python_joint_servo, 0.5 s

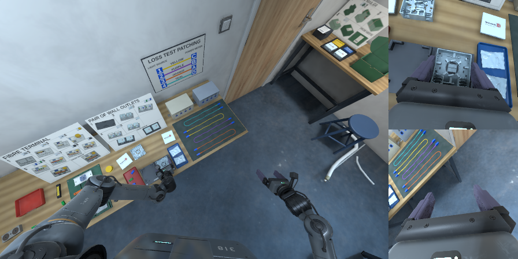R joints -48 24 24 119 -34 -23 -137, 291 -393 221, 63 12 -77, 3 -99 -14, 94. L joints 24 26 -114 73 50 -72 -82, 314 229 32, 58 41 -70, 57 -82 0, 85. Torso joints 687. Base. Camera 216 4 994, 36 3 -93, 8 -100 0
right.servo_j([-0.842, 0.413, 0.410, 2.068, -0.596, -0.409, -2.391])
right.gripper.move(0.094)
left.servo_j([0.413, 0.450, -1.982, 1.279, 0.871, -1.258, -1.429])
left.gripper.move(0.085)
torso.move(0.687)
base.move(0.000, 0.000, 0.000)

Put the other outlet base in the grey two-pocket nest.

left.servo_j([0.414, 0.453, -1.983, 1.282, 0.871, -1.257, -1.429])
left.gripper.move(0.094)
